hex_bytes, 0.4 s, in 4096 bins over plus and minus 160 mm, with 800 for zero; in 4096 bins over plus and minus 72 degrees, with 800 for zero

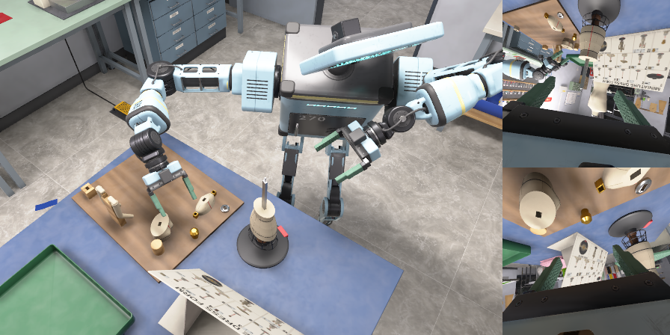R -225 937 649, 42 70 -58, 81 -1 59, 95. L 208 759 660, -83 47 -30, 34 1 -94, 110. Base. Camera 1092, 0 76 65, 100 0 0

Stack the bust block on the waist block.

A8D53E7667E67CA7E323D800800800800800800000800800800
